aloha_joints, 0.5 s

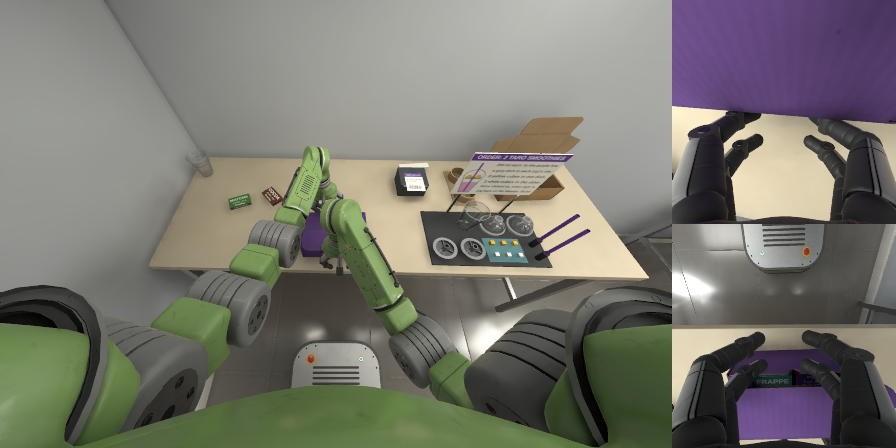R joints -32 -28 69 72 119 148 61, 390 -11 124, 2 0 -100, 0 100 0, 40, tips 18 -28 146, 18 28 146, -18 27 146, -18 -28 147. L joints -14 40 14 39 152 110 69, 637 28 64, 0 -14 -99, -1 99 -14, 51, tips 18 34 146, 18 -33 146, -18 -33 146, -18 33 146. Torso joints 749. Base. Head 0 57. Camera 102 0 782, 54 0 -84, 0 -100 0
[-0.238, 0.696, 0.246, 0.675, 2.654, 1.922, 1.199, 0.41, 0.018, 0.034, 0.146, 0.018, -0.033, 0.146, -0.018, -0.033, 0.146, -0.018, 0.033, 0.146, -0.552, -0.480, 1.211, 1.259, 2.080, 2.581, 1.071, 0.32, 0.018, -0.028, 0.146, 0.018, 0.028, 0.146, -0.018, 0.027, 0.146, -0.018, -0.028, 0.147, 0.749, 0.000, 0.000, 0.000, 0.001, 0.995]

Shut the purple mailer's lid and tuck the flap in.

[-0.241, 0.682, 0.255, 0.685, 2.649, 1.935, 1.202, 0.39, 0.019, 0.032, 0.147, 0.018, -0.032, 0.146, -0.018, -0.033, 0.146, -0.018, 0.032, 0.146, -0.520, -0.339, 1.014, 1.287, 2.193, 2.377, 1.178, 0.32, 0.018, -0.029, 0.146, 0.018, 0.028, 0.146, -0.018, 0.028, 0.147, -0.018, -0.027, 0.146, 0.749, 0.000, 0.000, 0.000, 0.002, 0.995]
